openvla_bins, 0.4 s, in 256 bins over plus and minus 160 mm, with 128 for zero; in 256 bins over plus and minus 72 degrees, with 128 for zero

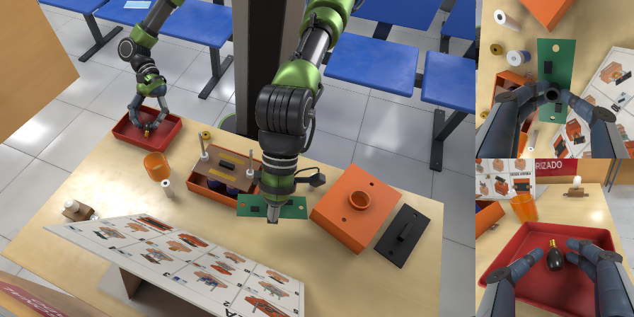R -275 -106 880, -10 99 -11, -99 -9 8, 34, tips 0 -26 145, 12 26 147, -12 25 147. L 73 96 620, 3 50 87, -10 86 -50, 14, tips 0 15 144, 12 -17 146, -12 -15 146. Base. Camera 693, -2 -57 -82

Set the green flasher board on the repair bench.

128 128 128 128 128 128 69 128 128 128 128 128 128 128 128 128 134 165 170 128 127 127 1 128 128 128 128 128 128 128 128 128 128 128 128
